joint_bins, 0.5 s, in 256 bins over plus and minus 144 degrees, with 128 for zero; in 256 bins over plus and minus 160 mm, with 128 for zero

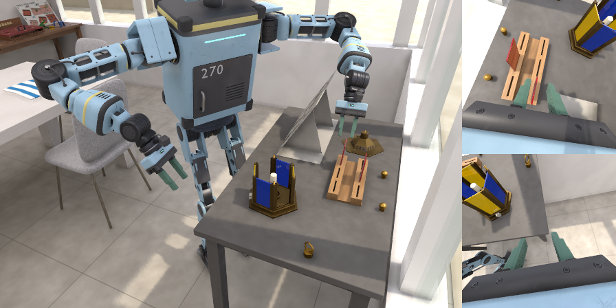R joints 36 89 -50 127 -113 34 8, 382 -346 175, 47 35 -81, 59 -81 -1, 50. L joints 99 71 -113 107 -83 33 -27, 462 311 159, 33 -46 -82, -81 -59 0, 32. Torso joints 498. Base. Camera 1179 -611 806, -72 42 -55, 52 85 -4

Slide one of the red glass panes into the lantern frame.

128 128 128 128 128 128 128 115 126 127 128 127 128 127 127 75 128 128 128 128
